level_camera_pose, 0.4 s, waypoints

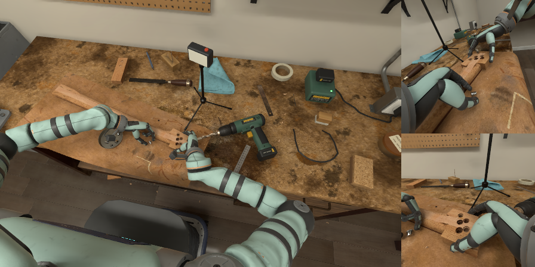R -105 724 332, -64 71 30, 42 0 91, 67, tips 12 -1 105, 17 79 106, 3 79 106. L -233 734 344, 28 88 -39, -84 3 -54, 10, tips 12 -23 104, 12 -55 105, 5 -37 63. Base. Camera 750, -3 89 45, 100 4 0
R474681333436571530542500591067t500500500i500500500m500500500 L442684336528588461416503446010t500500500i500500500m500500500 B500500500

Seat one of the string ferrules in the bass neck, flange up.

R474681333436571530542500591053t500524500i499481501m500490499 L442684335517595473411503454010m500500499
